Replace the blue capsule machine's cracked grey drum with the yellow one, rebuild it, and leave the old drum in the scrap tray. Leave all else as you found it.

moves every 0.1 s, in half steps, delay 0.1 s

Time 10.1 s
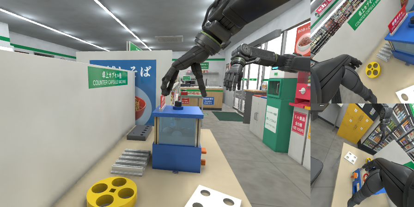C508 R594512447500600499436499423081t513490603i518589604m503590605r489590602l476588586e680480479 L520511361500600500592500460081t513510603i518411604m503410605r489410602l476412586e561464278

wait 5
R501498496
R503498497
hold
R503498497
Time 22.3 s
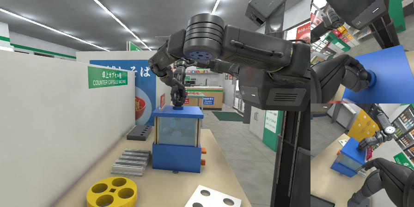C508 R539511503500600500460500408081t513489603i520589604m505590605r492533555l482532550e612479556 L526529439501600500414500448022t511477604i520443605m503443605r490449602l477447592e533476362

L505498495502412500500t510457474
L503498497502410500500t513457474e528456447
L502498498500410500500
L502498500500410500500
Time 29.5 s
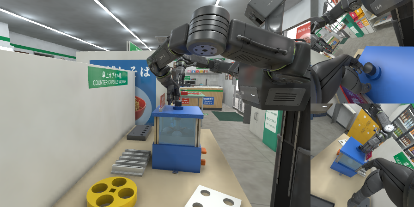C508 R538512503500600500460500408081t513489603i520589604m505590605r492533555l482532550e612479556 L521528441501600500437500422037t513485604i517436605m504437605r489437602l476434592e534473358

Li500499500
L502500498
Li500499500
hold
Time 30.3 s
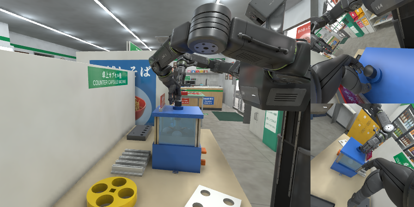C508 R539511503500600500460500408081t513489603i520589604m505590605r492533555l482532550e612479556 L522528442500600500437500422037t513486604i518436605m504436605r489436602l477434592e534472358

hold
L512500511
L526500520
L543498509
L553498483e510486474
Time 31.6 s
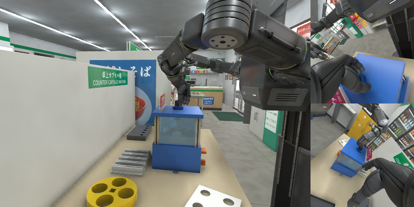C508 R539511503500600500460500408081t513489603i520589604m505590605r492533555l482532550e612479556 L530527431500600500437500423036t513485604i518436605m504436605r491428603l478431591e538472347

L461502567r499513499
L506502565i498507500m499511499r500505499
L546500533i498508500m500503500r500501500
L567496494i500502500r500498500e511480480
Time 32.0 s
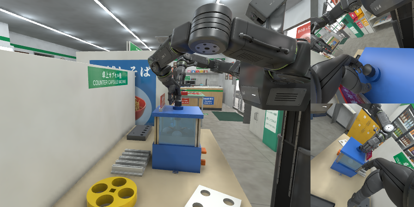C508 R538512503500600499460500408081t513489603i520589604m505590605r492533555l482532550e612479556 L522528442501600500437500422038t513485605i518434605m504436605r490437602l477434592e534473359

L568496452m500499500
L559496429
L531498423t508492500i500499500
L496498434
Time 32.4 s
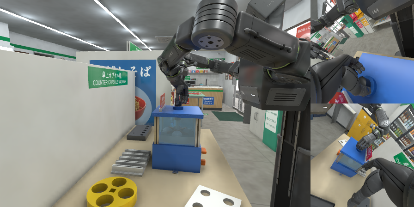C508 R539511503500600499460500408081t513489603i520589604m505590605r492533555l482532550e612479556 L532528438500600500437500422040t510489605i518437605m504436605r490435602l477434592e537470352

L460500469t501499500e503508486
L439500509t499500500
L428502539l499503500
L428502558r499509500
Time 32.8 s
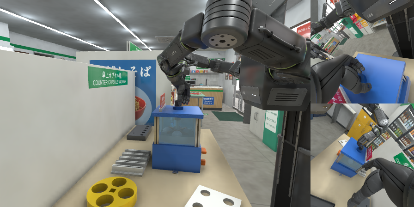C508 R539511503500600500460500408081t513489603i520589604m505590605r492533555l482532550e612479556 L530527431500600500437500423037t513485604i518436605m504436605r492427602l478431592e538471347

L461502567r499513500l499501500e478502571
L504502564i498507499m499511498r499505500e487490557
L546500533i498508499m499504499r499500500e500482516
L569496495i500502500m500501500e509486479
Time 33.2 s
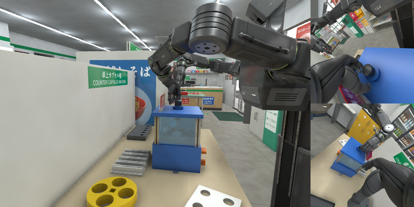C508 R538512503500600500460500408081t513489603i520589604m505590605r492533555l482532550e612479556 L522528442501600500437500422038t512485604i518434605m504436605r490437602l477434592e534472359

L570496454m500499500l500499500e518488445
L559498429e524494428
L531498423t508492500m500499500e526498428
L497498432t504495500
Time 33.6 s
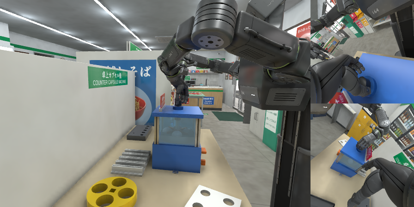C508 R539511503500600499460500408081t513489603i520589604m505590605r492533555l482532550e612479556 L532528438500600500437500422040t510489604i518436605m503436605r489436602l477434592e537470352

L460500469t501499500
L437500509
L427500541l499504500
L427502560r499508499e470510579
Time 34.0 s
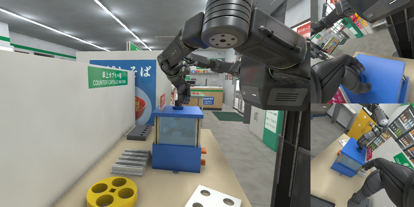C508 R539511503500600500460500408081t513489603i520589604m505590605r492533555l482532550e612479556 L530527431500600500437500423036t513485604i518436605m503436605r491428603l478431591e538471347

L461502567m499507500r499512499l499502500e478500573
L504504564m499511499l500500501e488490555
L546500533i498508499m499503499r500501500l500499500e500484518
L567496494i499502500m499500500r500499500e511482480
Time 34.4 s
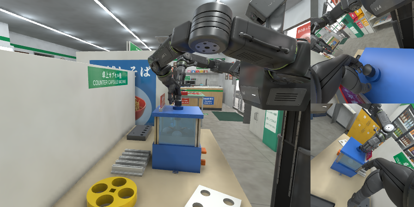C508 R538512503500600499460500408081t513489603i520589604m505590605r492533555l482532550e612479556 L522528442501600500437500422038t513485604i518435605m504436605r490437602l477434592e534472359

L570494454e518488445
L559498429i500499500e524494428
L531498423t507492500e524502429
L497498432t503495500e520504445
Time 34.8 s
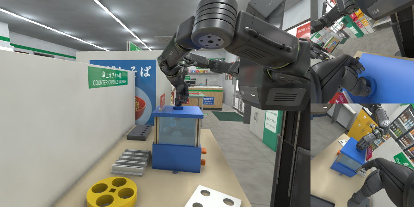C508 R539511503500600499460500408081t513489603i520589604m505590605r492533555l482532550e612479556 L532527438500600500437500422040t511489604i517437605m503436605r490436602l477433592e537469352

L460500469t501499500
L437500509
L427502541t499501500
L424502557l499504501
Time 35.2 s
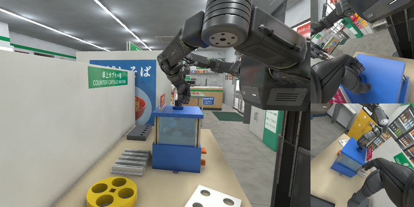C508 R539511503500600500460500408081t513489603i520589604m505590605r492533555l482532550e612479556 L530527431500600500437500423037t513485604i518436605m503436605r492428602l478431591e538471347

L449506554m499508499r499513499e480504561
L480506543i498507500m499511498r499505500l500501500
L507504524i498510500m500503499r499500500
Li499504500r500498500l500499500
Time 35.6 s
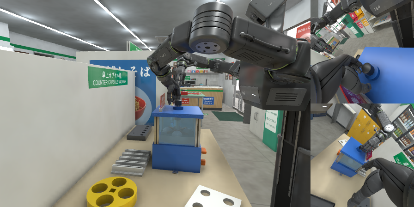C508 R538512503500600499460500408081t513489603i520589604m505590605r492533555l482532550e612479556 L520528441501600500437500422038t512486604i518433605m503436605r490437602l477435592e534472358

Li500501500m500499500
Li500499500m500499501
hold
Li500499500
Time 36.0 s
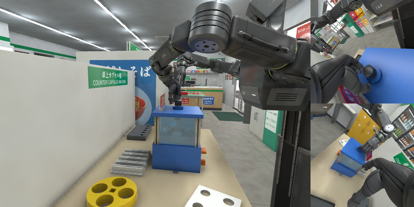C508 R539511503500600500460500408081t513489603i520589604m505590605r492533555l482532550e612479556 L522527442500600500437500422036t512486604i517437605m503436605r490435602l477434592e534472359

hold
hold
hold
hold
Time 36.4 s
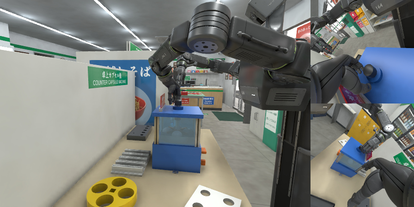C508 R539511503500600500460500408081t513489603i520589604m505590605r492533555l482532550e612479556 L522528442500600500437500422037t512486604i517436605m503436606r490435602l477434592e534472359

hold
L512498511
L526496520
L543494508
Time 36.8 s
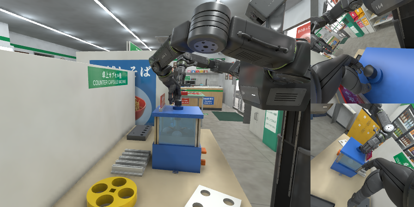C508 R539511503500600500460500408081t513489603i520589604m505590605r492533555l482532550e612479556 L523528443500600500438500422037t512486604i517436605m503436606r490435602l477434592e534472359

L555496481
L558498449e519488443
L555498426t506496501e526488428
L532498421t508491501e526496430
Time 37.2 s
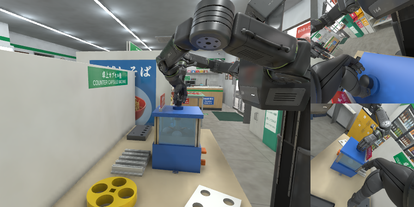C508 R538512503500600499460500408081t513489603i520589604m505590605r492533555l482532550e612479556 L531527440500600500437500422043t509492604i517436605m503436606r490435602l477434592e535470356

L499498432t503495500e520504447
L462500469t500499500
L437500509
L427502541l499504500
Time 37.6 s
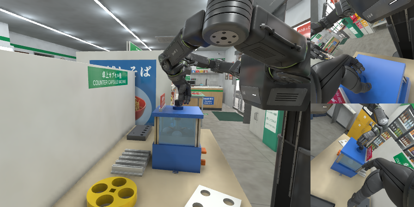C508 R539511503500600500460500408081t513489603i520589604m505590605r492533555l482532550e612479556 L531527431500600501437500422036t513485605i517436605m503436606r490433602l478429591e539470346

L428504558r499507500
L465504564r499510500e478502571
L509504561m500509498r499503500e488490555
L550500532i500507500m500502499e500482518
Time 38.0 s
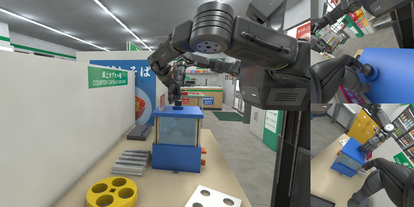C508 R538512503500600499460500408081t513489603i520589604m505590605r492533555l482532550e612479556 L521527441501600500437500422038t513485605i518434605m503435606r489437602l477434591e535472357

L569496495i500502500r500499500e510482482
L568496453i501500500
L557498429i500499500
L529498424t503492500
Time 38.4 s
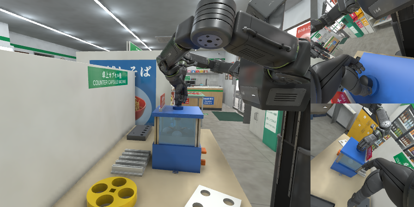C508 R539511503500600499460500408081t513489603i520589604m505590605r492533555l482532550e612479556 L531527440500600500438500422041t511490605i518437605m503436605r489436602l477434591e536469356

L494500433
L460500469t500499500e501512488
L445500506e486510526
L464502533r500501500e482500545
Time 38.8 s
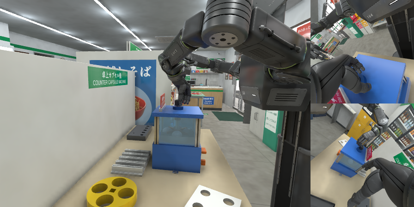C508 R539511503500600500460500408081t513489603i520589604m505590605r492533555l482532550e612479556 L531527431500600501437500422036t513485605i518436605m503436605r490432602l478430591e539470346

L489506543r499507500l499505501
L496506536r500510499
L494502527500502500500m500505500r500504499l500500501
L495496515500522500500m500502500r500501500l500499500
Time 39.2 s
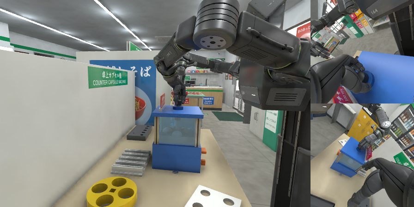C508 R538512503500600500460500408081t513489603i520589604m505590605r492533555l482532550e612479556 L527528438500600500437500422037t513485605i518436605m503436605r490437602l477434592e536470353

L498496508500546500500m500500501r500499500
L502498502500566500500m500499500e482522553
L500500500502568500500r500499500
L500500498502550500500
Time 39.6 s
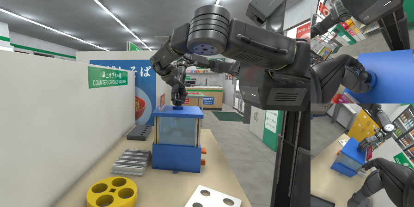C508 R539511503500600500460500408081t513489603i520589604m505590605r492533555l482532550e612479556 L526527439500600500419500441036t513485605i518436605m503436605r489436602l477433592e534473359

hold
hold
hold
hold
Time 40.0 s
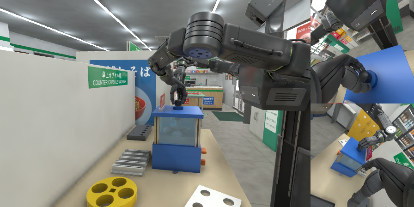C508 R539511503500600500460500408081t513489603i520589604m505590605r492533555l482532550e612479556 L526527439500600500410501455037t513485605i518436605m503436605r489436602l477433592e532475364

hold
Lt500494500i500506500m500506500r500505500l500506500
Lt500488500i500512500m500511500r500511500l500511500
Lt500496499i500502500m500501500r500506500l500506500
Lt501491497i500504498m500500499r500504500l500504500
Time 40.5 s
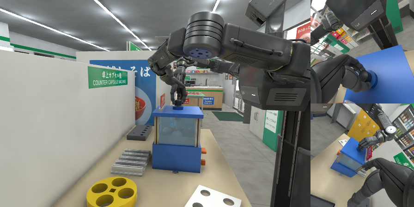C508 R539511503500600499460500408081t513489603i520589604m505590605r492533555l482532550e612479556 L526527439500600500411500455027t512481605i518441606m503441605r489441602l477439592e532475364

Lt502484495i500507497m500501498
Lt502483496i500510498m500503499
L502498498500482500500i499510498m500503499
L502498498500450500500t501488497i499509498r500501500l500501500e510484465
